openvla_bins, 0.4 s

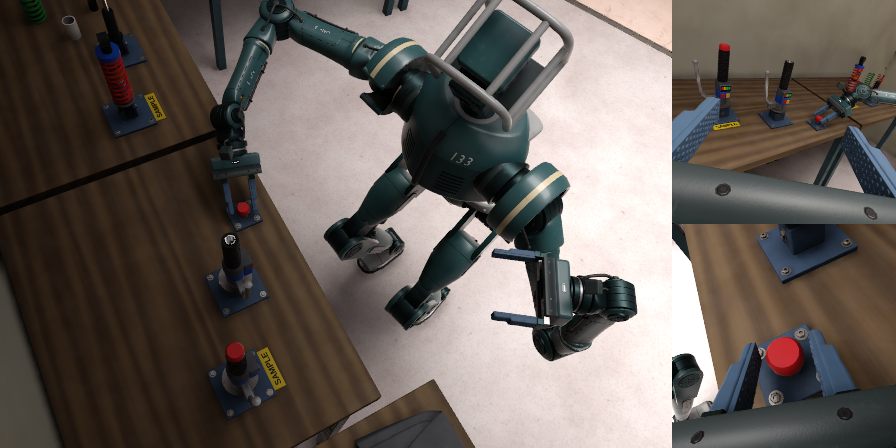R -218 -40 1342, 14 97 18, -97 17 -19, 44. L 291 107 1025, -99 -13 3, 13 -87 47, 110. Base. Camera 1227, 10 -46 -88

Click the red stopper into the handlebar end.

128 128 128 128 128 128 13 128 128 128 128 128 128 255 128 128 128
